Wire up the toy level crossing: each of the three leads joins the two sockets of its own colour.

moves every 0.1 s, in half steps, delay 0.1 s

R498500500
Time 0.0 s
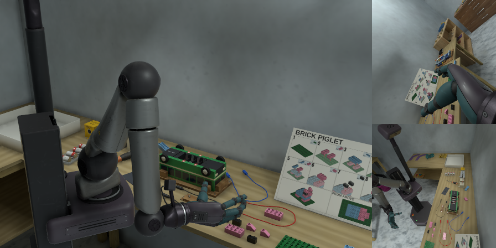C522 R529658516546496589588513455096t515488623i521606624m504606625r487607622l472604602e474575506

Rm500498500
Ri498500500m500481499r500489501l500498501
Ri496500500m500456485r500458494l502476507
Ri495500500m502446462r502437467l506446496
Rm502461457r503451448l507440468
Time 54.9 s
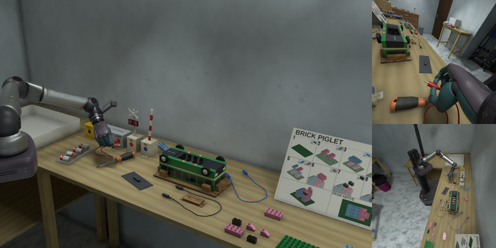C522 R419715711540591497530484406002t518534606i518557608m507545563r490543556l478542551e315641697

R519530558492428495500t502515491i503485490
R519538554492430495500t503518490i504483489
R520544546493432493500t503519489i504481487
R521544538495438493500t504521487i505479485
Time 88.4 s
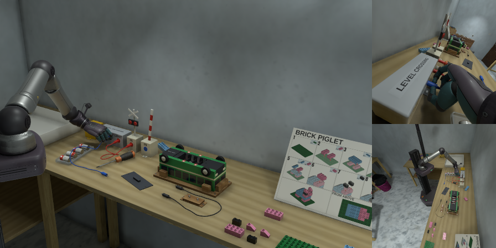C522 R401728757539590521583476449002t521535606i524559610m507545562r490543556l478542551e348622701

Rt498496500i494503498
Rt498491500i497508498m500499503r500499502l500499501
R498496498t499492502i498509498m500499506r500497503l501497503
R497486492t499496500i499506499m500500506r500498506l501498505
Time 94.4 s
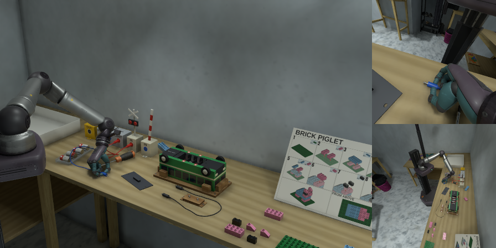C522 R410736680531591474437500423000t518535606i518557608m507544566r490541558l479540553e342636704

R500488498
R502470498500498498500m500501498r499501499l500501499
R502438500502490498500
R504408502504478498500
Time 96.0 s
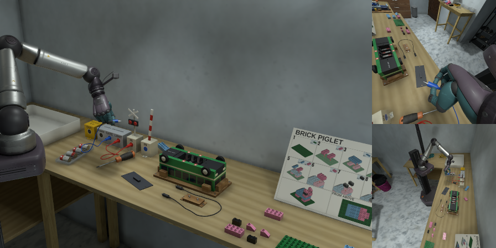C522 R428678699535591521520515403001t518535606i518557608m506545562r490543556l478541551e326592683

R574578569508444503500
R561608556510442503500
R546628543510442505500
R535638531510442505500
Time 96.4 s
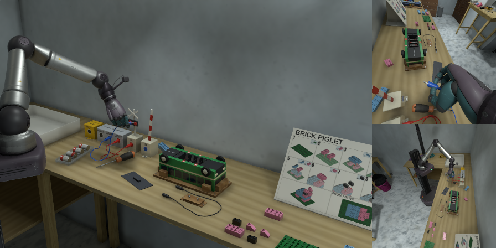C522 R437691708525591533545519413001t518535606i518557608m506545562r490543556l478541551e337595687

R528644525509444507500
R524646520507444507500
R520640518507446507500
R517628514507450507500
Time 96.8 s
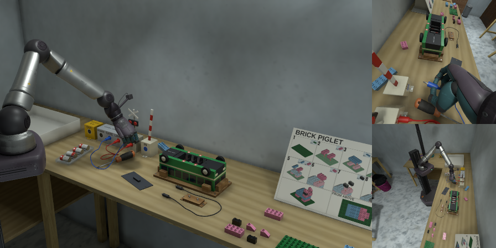C522 R441713712510590542569524431001t518535606i518557608m506545562r490543556l478541551e353600691

R511602511506460505500
R505574507504472504500
R502544502
R500522498502492502500
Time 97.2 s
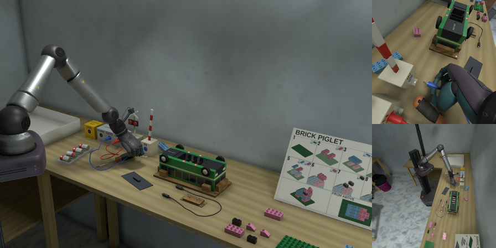C522 R442727714500589545580527446001t518535606i518557608m506545562r490543556l478541551e367604690

hold
R498500498
hold
R498498498
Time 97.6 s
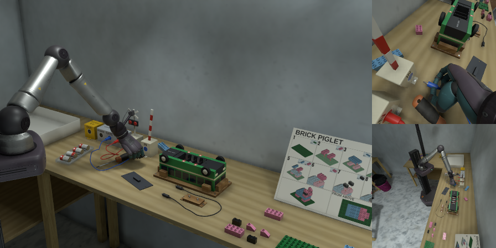C522 R442728715499589545580528447001t518535606i518557608m506545562r490543556l478541551e368604690

hold
R504498504
R509498515
R517498528502502498500
R523498538
R523498536
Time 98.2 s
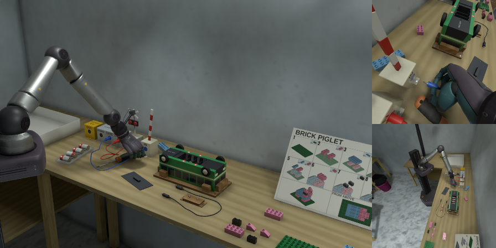C522 R444728718500589546580528447001t518535606i518557608m506545562r490543556l478541551e368606691

R517498530
R514496519
R511498515
R509498511
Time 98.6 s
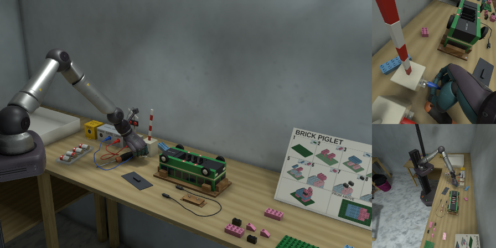C522 R447728723500589546580528447001t518535606i518557608m506545562r490543556l478541551e369608692

R507498509
hold
hold
Ri505479483
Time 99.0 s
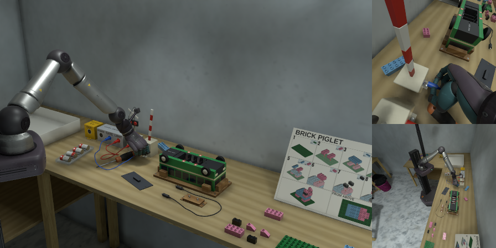C522 R448728723500589546580528446001t518535606i518557608m506545562r490543556l478541551e369609692

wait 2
R502496504
R503494508
R507494513
R507494515
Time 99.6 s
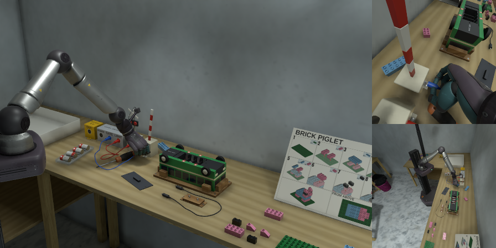C522 R448728724500589546580528446001t518535606i518557608m506545562r490543556l478541551e369610693

R506494517
R506494519
R506494521
R506494519
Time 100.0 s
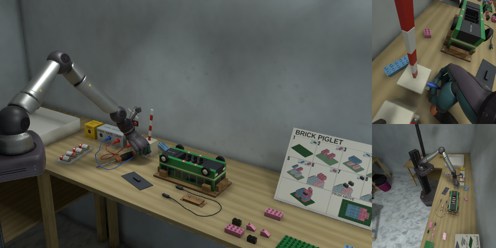C522 R449728726500589545580528446001t517535606i518557608m506545562r490543556l478541551e369611693

hold
hold
hold
R501494510
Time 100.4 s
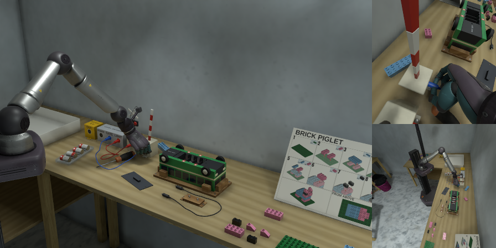C522 R449728726500589545579528446001t517535606i518557608m506545562r490543556l478541551e369611693

R496494504
R492494499
R491494493
Rt504521487
R490494495
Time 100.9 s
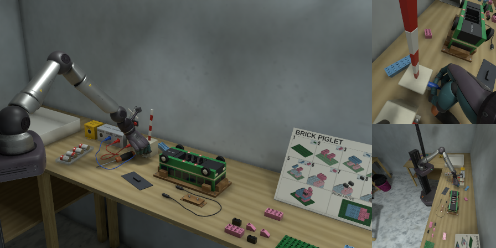C522 R449728726500589546580528446001t518535606i518557608m506545562r490543556l478541551e369610693

hold
hold
hold
R494494497t501511494i502487492
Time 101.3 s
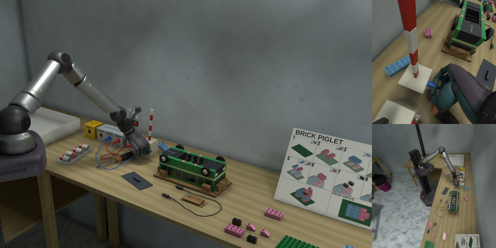C522 R449728726500589546580528446001t519536606i518558608m506545562r490543556l478541551e369610693

R496494500t500499500i500499500
Rt499498500i498501500
Rt498495501i496502499
Rt499491501i499509498m500499503r500499502l500499502
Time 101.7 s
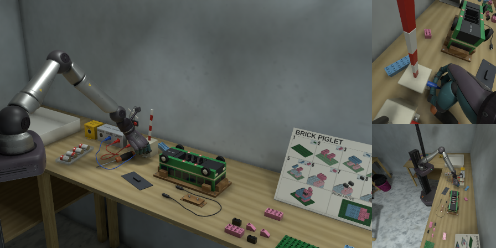C522 R449727726500589546580528447007t518532607i518562609m506545562r490543556l478541551e369610693

R496496500t499493501i498509498m500498507r500498505l500499504
R496486496t499496499m500498507r500499504l500499503
R497472490t499499499i499501500m500499507r500497504l501498503
R496444480m500500505r500498504l501498503
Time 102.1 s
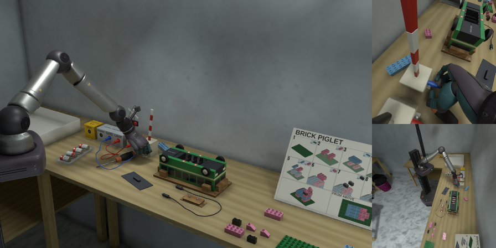C522 R448725725500589546580528447015t517526606i517569608m506543572r490540562l478539556e368608692

R495416469500496502500i500498500l501499503
R500394454498486502500r500500502
R508384436496474504500m500500501r500500502l500500501
R522390420493464505500l500500501
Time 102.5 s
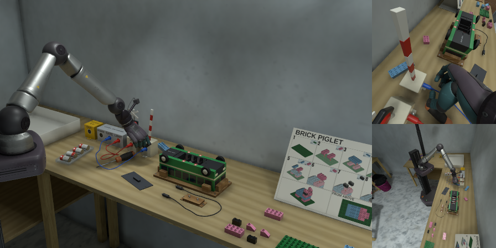C522 R448712720497589545583528451014t517526606i517568608m506543574r490540564l479538558e368595684

R533400405491458509500
R544416392491454513500r500501501l500501501
R551432382493452515500
R558446377497452516500
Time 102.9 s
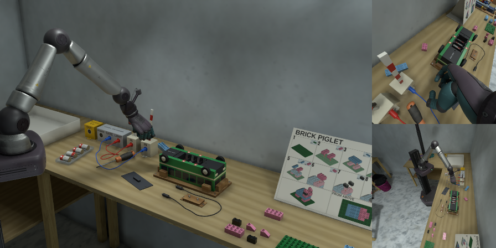C522 R453698704481591538590531470014t517526606i517568608m506543574r490540566l478539559e380581663

R560458373499452514500
R562470369503452510500
R563480367506452505500
R563488365510452499500
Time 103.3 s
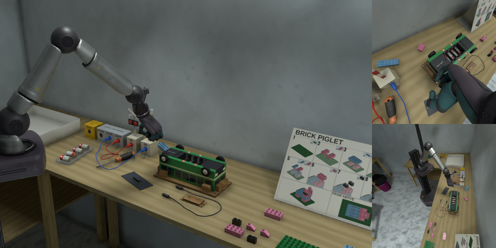C522 R462693684466589531593537494014t517526606i517568608m506543574r490541566l478539560e394578639

R563496365515454493500
R561504363517454488500
R559510363520454482500
R557518363523454474500e544564313
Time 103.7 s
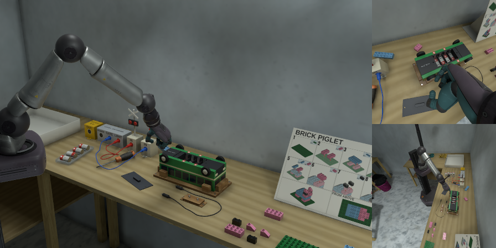C522 R472693664463588529592532520014t517526606i517568608m506543574r490541566l478539560e404582615

R557528367523454470500
R555540369523454468500
R552554376523454470500
R545576390521454474500
